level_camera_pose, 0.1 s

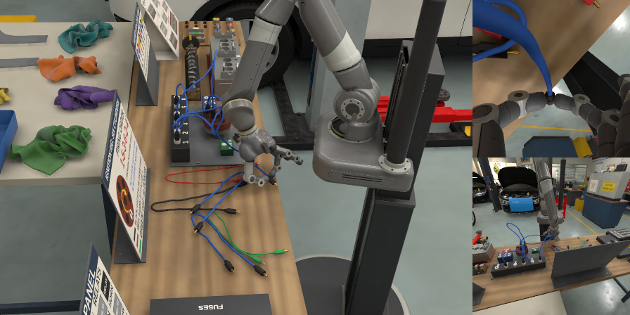R 145 1133 1422, 41 91 -6, 73 -29 63, 9, tips 0 -19 158, 30 104 172, 0 14 161, -30 104 172. Base. Camera 1171, 2 60 80, 100 -3 0
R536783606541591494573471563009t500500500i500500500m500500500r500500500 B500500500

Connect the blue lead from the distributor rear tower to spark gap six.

R536783606541591494573471563000t500508495i500495503m500487492r500493503
